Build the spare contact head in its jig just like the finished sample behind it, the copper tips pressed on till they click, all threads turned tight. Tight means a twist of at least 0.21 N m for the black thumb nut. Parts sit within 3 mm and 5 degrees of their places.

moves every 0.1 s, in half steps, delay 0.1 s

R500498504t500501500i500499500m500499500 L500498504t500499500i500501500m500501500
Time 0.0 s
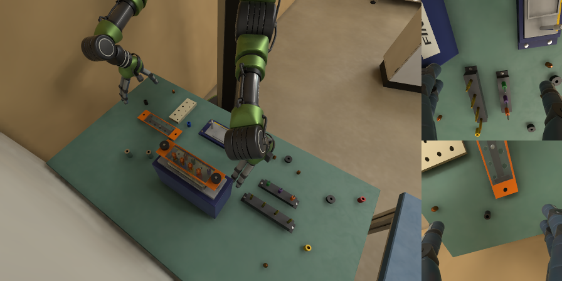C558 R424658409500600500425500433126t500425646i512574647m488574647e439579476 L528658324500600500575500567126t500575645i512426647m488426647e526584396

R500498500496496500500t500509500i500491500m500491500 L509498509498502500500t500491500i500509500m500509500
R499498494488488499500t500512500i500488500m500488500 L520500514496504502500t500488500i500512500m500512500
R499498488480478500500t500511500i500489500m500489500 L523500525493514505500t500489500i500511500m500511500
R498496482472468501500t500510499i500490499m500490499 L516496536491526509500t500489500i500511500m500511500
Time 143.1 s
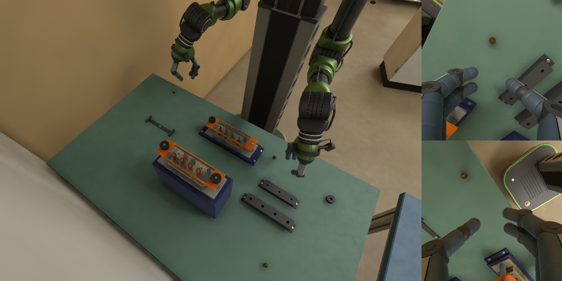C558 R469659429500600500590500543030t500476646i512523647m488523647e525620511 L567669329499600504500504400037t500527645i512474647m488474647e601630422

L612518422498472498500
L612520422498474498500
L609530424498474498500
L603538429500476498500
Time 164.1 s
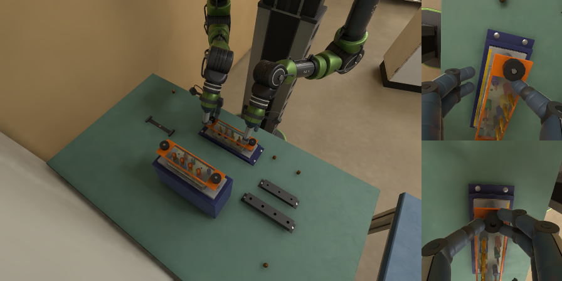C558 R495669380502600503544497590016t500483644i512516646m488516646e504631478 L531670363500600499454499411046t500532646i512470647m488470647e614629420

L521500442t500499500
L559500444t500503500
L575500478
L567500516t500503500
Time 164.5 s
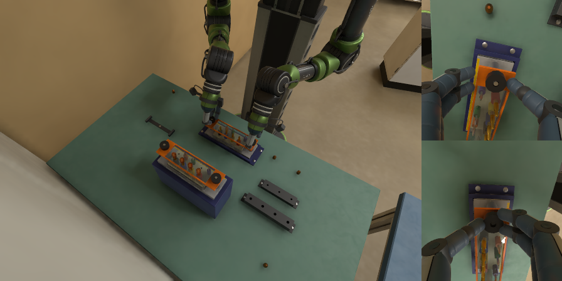C558 R495669380502600503544497590016t500483644i512516646m488516646e504631478 L537670355500600500454500411043t500530645i512470647m488470647e612629423

L531498528
L495498524
L470500513
L460500512
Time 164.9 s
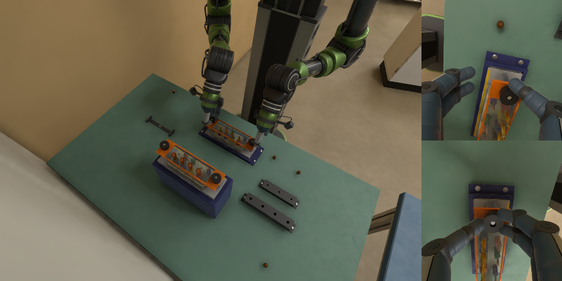C558 R496669380501600503544497590016t500483644i512516646m488516646e504631478 L540670358500600499454499411045t500532645i512470647m488470647e617627425

L458500519
L460500530t500494500
L465500538t500491500
L472500535t500489499
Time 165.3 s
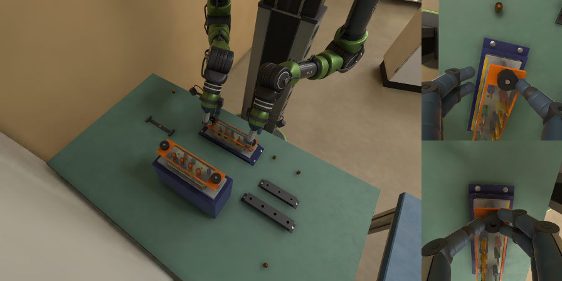C558 R495669380501600503544497590016t500483644i512516646m488516646e504631478 L533670361500600499454499411052t500539646i512470647m488470647e614629421

L475502503t500489499
L486500464t500491499
L521500442t500499500
L559498444t500503500
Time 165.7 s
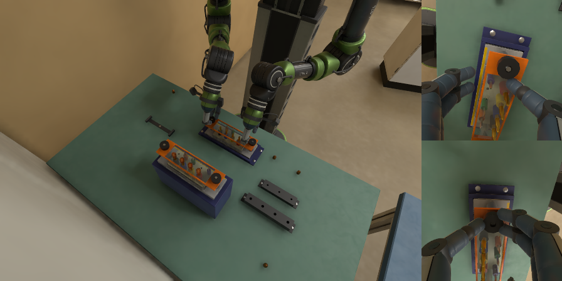C558 R495669380501600503544497590016t500483644i512516646m488516646e504631478 L530670360500600499454499411041t500527645i512470647m488470647e612629419

L575500478t500504500
L567500516
L531500528
L495498524
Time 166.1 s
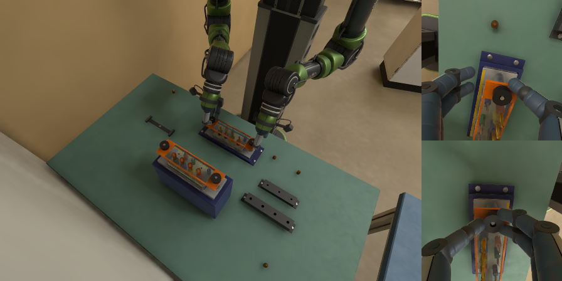C558 R495669380501600503544497590016t500483644i512516646m488516646e504631478 L540670357500600500454500411044t500531645i512470647m488470647e614628425

L470500513
L460500512
L458500519
L460500530
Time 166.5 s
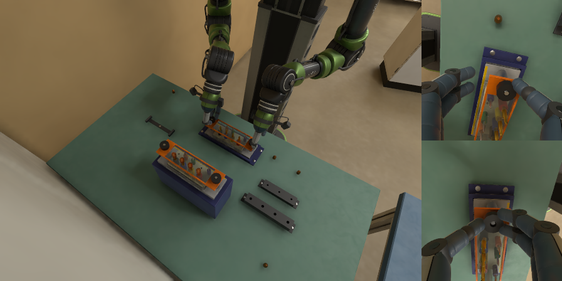C558 R495669380501600503544497590016t500483644i512516646m488516646e504631478 L536670359500600499454499411052t500539646i512470647m488470647e615628422

L465500538t500491499
L472500535t500489499
L475500503t500488499
L480500467t500491499
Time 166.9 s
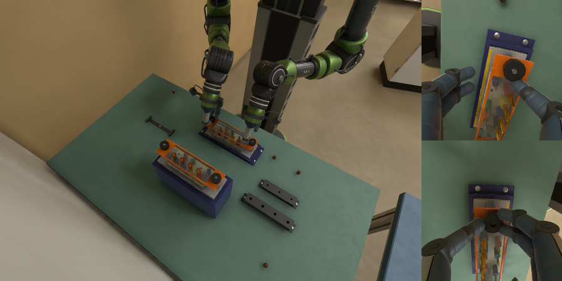C558 R495669380502600503544497590016t500483644i512516646m488516646e504631478 L531670363500600499454499411046t500532646i512470647m488470647e614629420

L484500460t500499500
Lt500503500
hold
Lt500503500
